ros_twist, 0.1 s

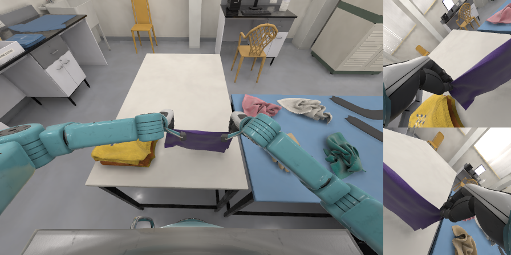R 467 -167 978, 14 0 -99, 99 -4 14, 0, tips 17 42 124, 22 52 126, 4 42 123. L 478 89 978, 15 -1 -99, -99 4 -15, 0, tips 12 -41 124, 22 -48 125, 5 -49 125. Base. Head 0 52. Camera 116 0 1447, 62 0 -79, 0 -100 0

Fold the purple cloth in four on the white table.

right_twist: {linear: {x: -0.191, y: 0.000, z: 0.018}, angular: {x: 0.05, y: 0.34, z: 0.01}}
right_gripper: {position: 0.000}
right_thumb: {thumb_x: 0.000, thumb_y: 0.000, thumb_z: 0.000}
right_index: {index_x: 0.000, index_y: 0.000, index_z: 0.000}
right_middle: {middle_x: 0.000, middle_y: 0.000, middle_z: 0.000}
left_twist: {linear: {x: -0.180, y: 0.007, z: 0.018}, angular: {x: 0.02, y: 0.34, z: 0.00}}
left_gripper: {position: 0.000}
left_thumb: {thumb_x: 0.000, thumb_y: 0.000, thumb_z: 0.000}
left_index: {index_x: 0.000, index_y: 0.000, index_z: 0.000}
left_middle: {middle_x: 0.000, middle_y: 0.000, middle_z: 0.000}
cmd_vel: {linear: {x: 0.000, y: 0.000}, angular: {z: 0.00}}
head: {pan: 0.00, tilt: 0.00}
